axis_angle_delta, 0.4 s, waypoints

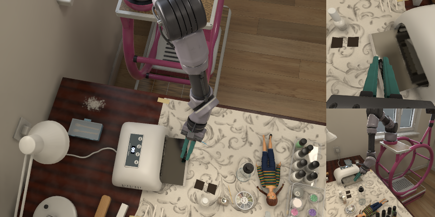R 784 175 806, 62 -14 -78, -23 -97 0, 10. Camera 1077 250 2098, -33 -14 -93, -22 97 -7

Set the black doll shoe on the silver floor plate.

position: 0.8 -3.4 -2.6; rotation: -0.03 0.02 -1.00 8.6; gripper: 0.7
